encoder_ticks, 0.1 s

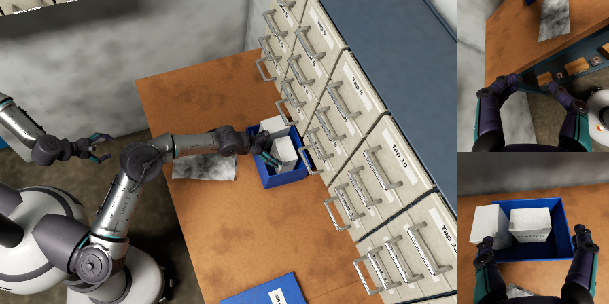R joints 117 -7 -52 70 -134 21 -86, 490 -419 1004, 51 -59 -62, -74 -67 3, 83, tips 0 -54 94, 8 53 95, -8 52 95. L joints 117 32 70 142 44 61 -38, 300 1 982, 64 -47 -62, -77 -35 -53, 37, tips 0 25 96, 8 -23 97, -8 -24 97. Torso joints 289. Camera -27 -482 1983, 42 15 -90, 42 -91 4
3380,1963,1451,2845,525,2282,1070,83,0,-54,94,8,53,95,-8,52,95,3379,2409,2848,3664,2546,2737,1612,37,0,25,96,8,-23,97,-8,-24,97,289

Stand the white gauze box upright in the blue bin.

3535,1911,1536,3069,536,2193,964,83,0,-54,94,8,53,94,-8,52,95,3379,2409,2848,3664,2546,2737,1613,37,0,24,96,8,-24,97,-8,-24,97,289
